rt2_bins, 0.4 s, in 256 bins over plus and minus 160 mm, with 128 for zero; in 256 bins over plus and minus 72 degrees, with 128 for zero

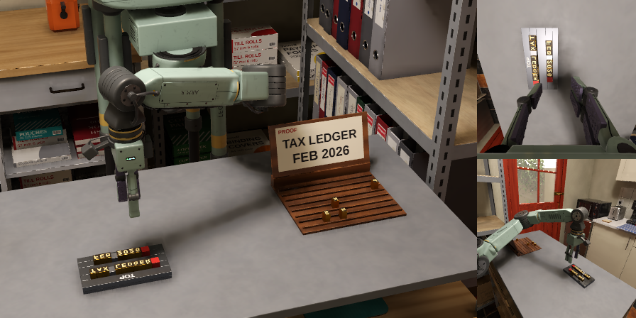R 667 -231 140, 0 0 -100, -100 6 0, 51. Base. Camera 1943 -467 998, -81 29 -51, 34 94 0

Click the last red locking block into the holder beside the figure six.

0 118 119 142 128 128 128 23 128 128 128
